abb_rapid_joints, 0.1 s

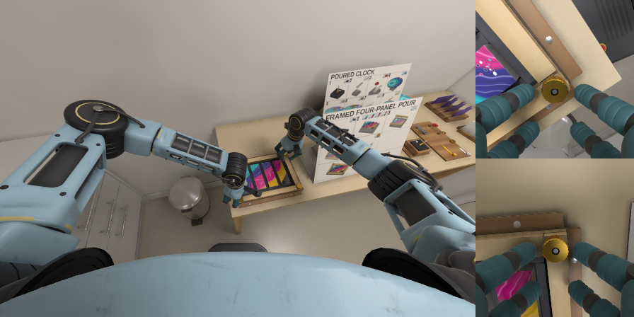R joints 51 35 -64 76 59 -84 117, 526 -221 43, 0 0 -100, 15 -99 0, 28, tips 19 -22 131, 19 22 131, -19 20 130, -19 -19 130. L joints 84 14 -119 106 -105 63 -109, 335 6 43, -1 -1 -100, -90 43 1, 31, tips 18 23 132, 19 -24 131, -19 -21 131, -19 22 131. Torso joints 761. Base. Head 0 57. Camera 124 -1 647, 54 0 -84, 0 -100 0
T_ROB_R: MoveAbsJ [51.2,35.1,-63.7,76.1,59.4,-84.3,116.9], vmax, fine, tool0;
T_ROB_R: g_MoveTo 28.5;
T_ROB_R: Set_thumb [18.7,-22.4,131.1];
T_ROB_R: Set_index [18.6,22.3,131.2];
T_ROB_R: Set_middle [-18.6,19.6,130.4];
T_ROB_R: Set_ring [-18.6,-19.4,130.3];
T_ROB_L: MoveAbsJ [84.4,13.8,-118.7,105.9,-104.5,62.7,-108.7], vmax, fine, tool0;
T_ROB_L: g_MoveTo 31.1;
T_ROB_L: Set_thumb [18.5,23.4,131.6];
T_ROB_L: Set_index [18.6,-23.9,131.1];
T_ROB_L: Set_middle [-18.6,-21.3,131.2];
T_ROB_L: Set_ring [-18.6,21.8,131.1];
Set_torso [761.1];
Set_base [0.0,0.0,0.0];
Set_head [0.1,57.3];

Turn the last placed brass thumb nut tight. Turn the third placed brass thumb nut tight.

T_ROB_R: MoveAbsJ [54.7,36.6,-68.8,74.6,63.4,-81.6,79.8], vmax, fine, tool0;
T_ROB_R: g_MoveTo 28.2;
T_ROB_R: Set_thumb [18.7,-22.5,131.1];
T_ROB_R: Set_index [18.6,21.7,131.1];
T_ROB_R: Set_middle [-18.6,22.0,131.1];
T_ROB_R: Set_ring [-18.6,-21.6,130.8];
T_ROB_L: MoveAbsJ [81.3,15.4,-116.4,108.0,-107.9,65.7,-71.8], vmax, fine, tool0;
T_ROB_L: g_MoveTo 28.1;
T_ROB_L: Set_thumb [18.5,22.1,131.2];
T_ROB_L: Set_index [18.6,-22.6,130.9];
T_ROB_L: Set_middle [-18.6,-21.7,131.3];
T_ROB_L: Set_ring [-18.6,22.3,131.2];
Set_base [0.1,0.1,0.0];
Set_head [0.2,57.3];
